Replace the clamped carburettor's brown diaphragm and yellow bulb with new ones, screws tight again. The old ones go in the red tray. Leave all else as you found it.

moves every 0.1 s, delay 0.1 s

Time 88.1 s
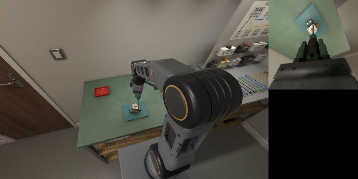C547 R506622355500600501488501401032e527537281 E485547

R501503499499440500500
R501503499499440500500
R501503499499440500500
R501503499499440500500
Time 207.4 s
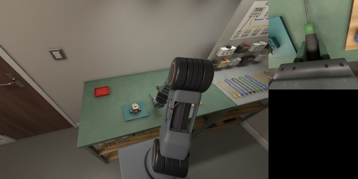C547 R543668363495598518597500523032e537547310 E485547

R502519495489500497500
R501514496491500498500
R501509498493500498500
R500506498
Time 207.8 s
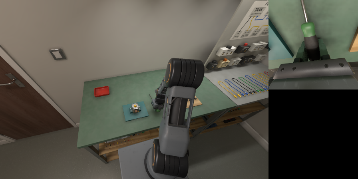C547 R544675361499600505597500523031e538552317 E485547

R500503499496500499500
R500502499
hold
hold
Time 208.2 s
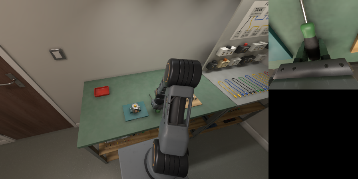C547 R544677361500600502597500523032e538553318 E485547

R500500500500500500500
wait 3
R500500500500500500525
hold
hold
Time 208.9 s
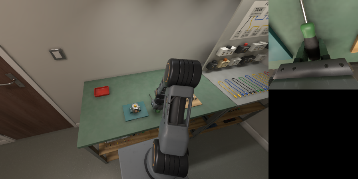C547 R544677360500600502597500523032e538553318 E485547

hold
hold
hold
R500499501
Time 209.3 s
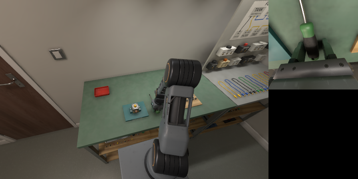C547 R544677360500600502597500523055e538553318 E485547

R500493500498500500500
R500485499
R497474500
R493464500
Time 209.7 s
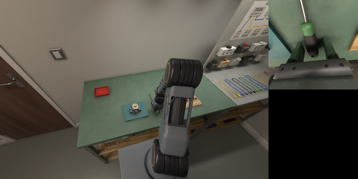C548 R544674360500600500597500523057e537552316 E485547

R479463498
R462469497
R451476497
R448479497
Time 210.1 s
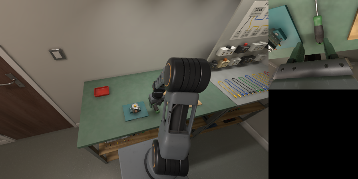C547 R535659360500600500597500523057e532545305 E485547

R447481496
R447481497
R452486497500500500500
R459494497
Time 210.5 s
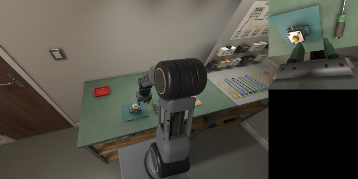C547 R512650359500600500597500523057e524542299 E485547

R474504499
R489513500
R498512500
hold
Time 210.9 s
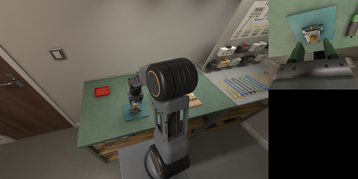C547 R501651358501600500597499523057e520543300 E485547

R500501500
hold
hold
R501504500
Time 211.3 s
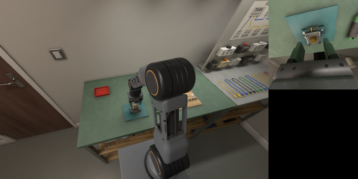C547 R501652358500600500597500523057e520543301 E485547

R501510500
R501514500
R500514500
R500513499
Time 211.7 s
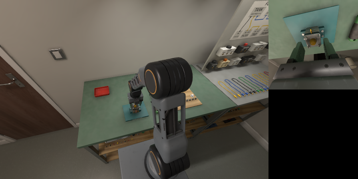C547 R501656358500600500597500523057e519545303 E485547

R500512500
R500508500
hold
hold
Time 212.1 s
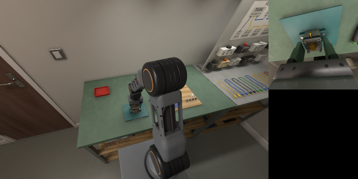C547 R501661358500600500597500523057e518546306 E485547

hold
R500500500500500500492
hold
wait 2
R500500500500500500492
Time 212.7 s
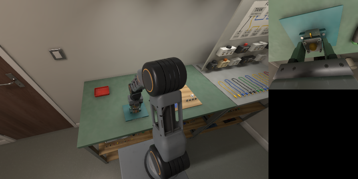C547 R501661358500600500597500523049e518546306 E485547

hold
R500500500500500500492
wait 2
R500498500
R500496500
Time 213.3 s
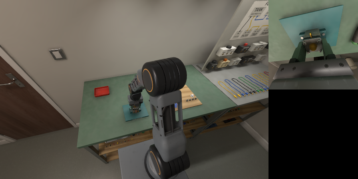C547 R501661358500600500597500523048e518546306 E485547

R500495500
R500494500
R500495501
R500497500
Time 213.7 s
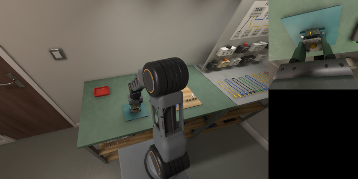C547 R501659358500600500597500523048e518546305 E485547

R500499500
hold
hold
R500490500
R501479500
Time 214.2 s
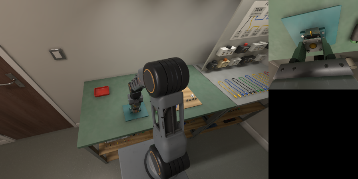C547 R501658358500600500597500523048e519545304 E485547

R505467501500502500500
R513462503499505500500
R532474507499513500500
R549492511500520500500
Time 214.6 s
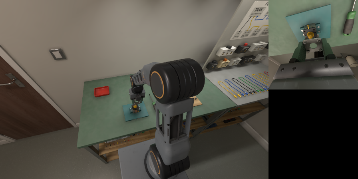C547 R505644359500600500598500518048e522542297 E485547

R558503513500523500500
R559506512500523499500
R559506512500523499500
R559507512500524499500
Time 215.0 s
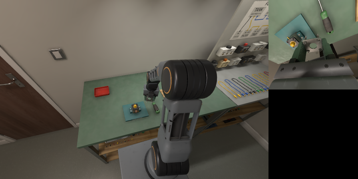C547 R529645363499600500599501484048e529541298 E485547

R560507512500524499500
R560507512500523499500
R559507513501523499500
R559507513501524499500
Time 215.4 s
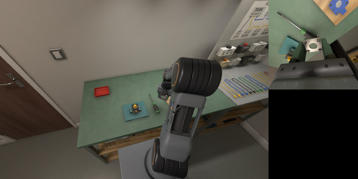C547 R555647368499600499587500451048e538544304 E485547

R559507512500524499500
R560507512500524499500
R560507512500523499500
R559507512500523499500
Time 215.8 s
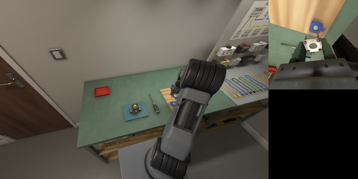C547 R580650373500600500565500424048e549550310 E485547

R559507512500524499500
R558508512500524500500
R553511511500521500500
R544514510500517499500
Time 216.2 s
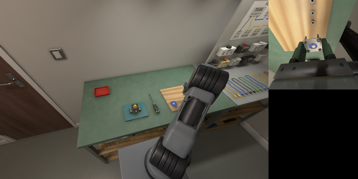C547 R605652378499600500535500406048e562560317 E485547

R526517506501510499500
R509519502501504499500
R501512500
R499505500
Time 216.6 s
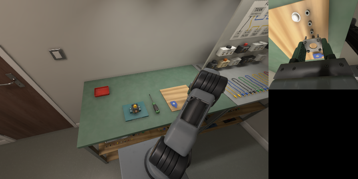C547 R615659379500600500523500403048e569569320 E485547

hold
hold
R501508501
R501516502
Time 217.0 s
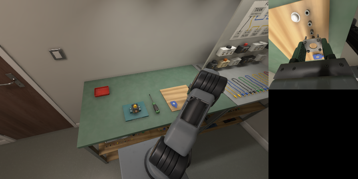C547 R615660379500600500523500403048e569570321 E485547

R501521502
R500520501
R500516500
R500511499
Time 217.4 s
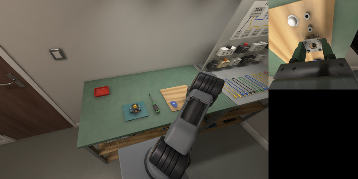C547 R615669380500600500523500403048e571574323 E485547

R500506499
R500502500
hold
hold
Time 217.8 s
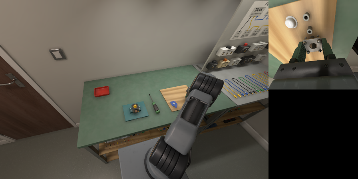C547 R615670380500600500523500403048e572575324 E485547

R500500500
hold
hold
hold
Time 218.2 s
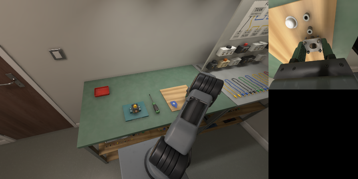C547 R615670380500600500523500403048e571575324 E485547

hold
R500500500500500500510
R500500500500500500508
hold
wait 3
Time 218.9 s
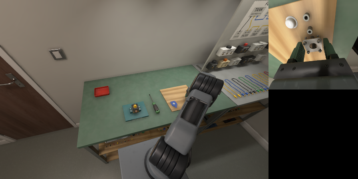C547 R615670380500600500523500403056e571575324 E485547

R500496500
R500488500
R497477499
R491465498
R478464496
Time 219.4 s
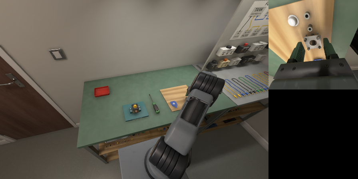C547 R615665380500600500523500403056e570572322 E485547

R460475492
R446487489
R442493488
R441494487
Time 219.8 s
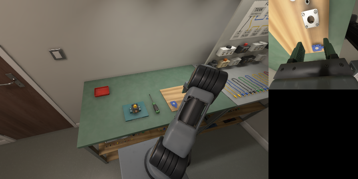C547 R599654377500600501523500403056e560560317 E485547

R441494487
R441494488
R441495488
R441495488
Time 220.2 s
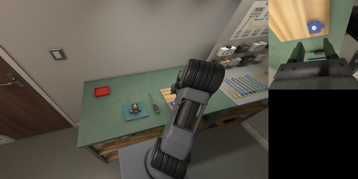C547 R574652372501600501523500403056e547550311 E485547

R441494488
R441494488
R442494488
R441495488
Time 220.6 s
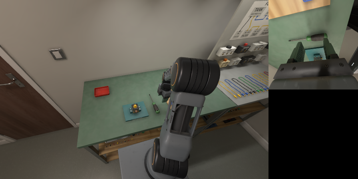C547 R548649367501600501523500403056e536544304 E485547

R441495488
R441495488
R441494488
R444496489
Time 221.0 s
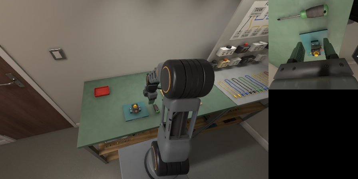C547 R523647362500600501523500403056e528542298 E485547

R450500490
R462507493
R480514497
R494515499
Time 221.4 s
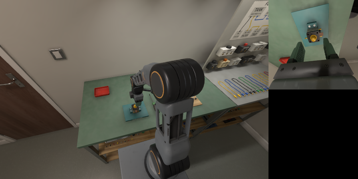C547 R503647358500600500523500403056e522542297 E485547

R500509500
hold
hold
R499506501500499500492
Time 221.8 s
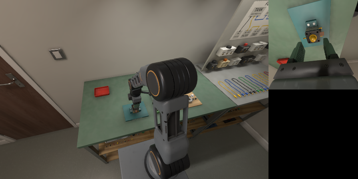C547 R501651358500600500523500403056e520543300 E485547

R499512500
R499515500
R500514500
R500513500500500500492
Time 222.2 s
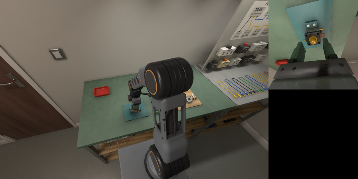C547 R501655358500600500524500403049e519544302 E485547

R500511500
R500507500500500500491
hold
hold
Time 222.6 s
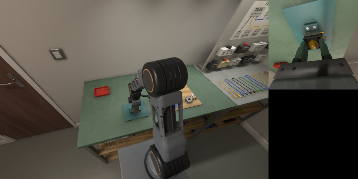C547 R501660358500600500524500403032e518546306 E485547

hold
R500500500500500500492
hold
R500500500500500500491
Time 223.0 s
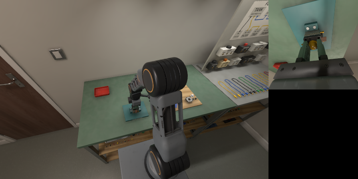C547 R501660358500600500524500403024e518546306 E485547

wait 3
R501500500500500500495
hold
R500500500
hold
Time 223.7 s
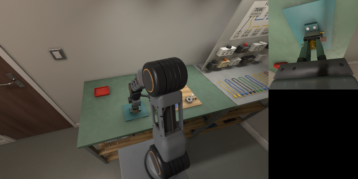C547 R501660358500600500524500403019e518546306 E485547

hold
R500490500
R498480501
R490473507
R479473516501500501500
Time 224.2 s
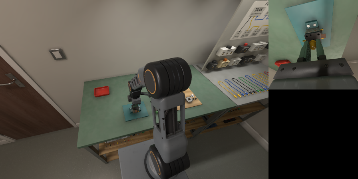C547 R500654359500600500524500403019e519545303 E485547

R466486526502500502500
R456500533502500502500
R451508537503500502500
R450509538504500503500
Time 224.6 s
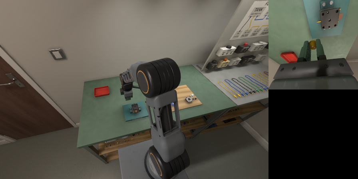C547 R484649370498600503524503403019e514547306 E485547

R451508537504500503500
R450508537503500503500
R450508537503500503500
R450508537504500503500
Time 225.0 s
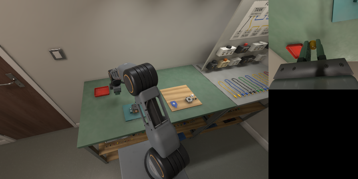C547 R463653387494600507523508403019e504559318 E485547

R451508537504500503500
R452509537504500503500
R458511532
R465512526503500502500
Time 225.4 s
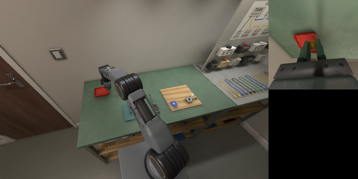C547 R443656403491599512523513404019e493578328 E485547

R477515518
R490519508
R498516503
hold
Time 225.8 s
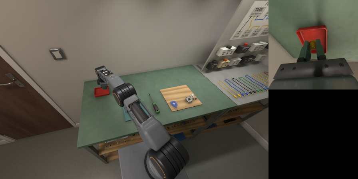C548 R435662409490599513523515404019e487597333 E485547

hold
hold
R501508500
R502516501
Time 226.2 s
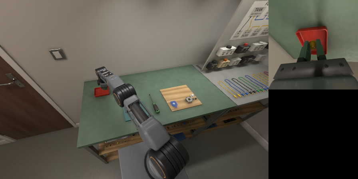C547 R435663409490598514523516404019e487599333 E485547

R502521501
R501520501
R500517500
R500512500
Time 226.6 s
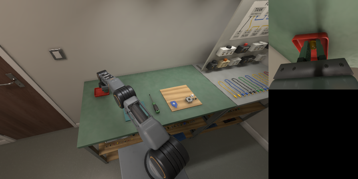C547 R435672409490599514523516404019e487603334 E485547

R500507500
R500502500
hold
hold
R500500500500500500510
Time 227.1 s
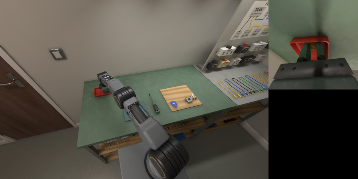C547 R435674409490599514523516404019e486605334 E485547

R500500500500500500507
hold
hold
hold
hold
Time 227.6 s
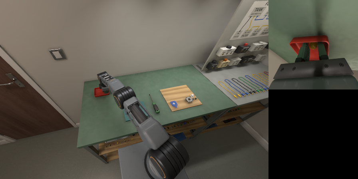C547 R435674409490599514523516404026e486605334 E485547

R501496499
R501491499
R502484498
R503480497
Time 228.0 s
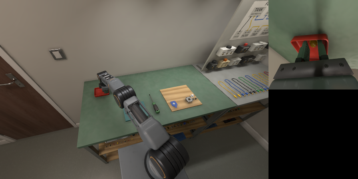C547 R436672409490598514523516404026e487603334 E485547

R502478497
R502482498
R501489499
hold
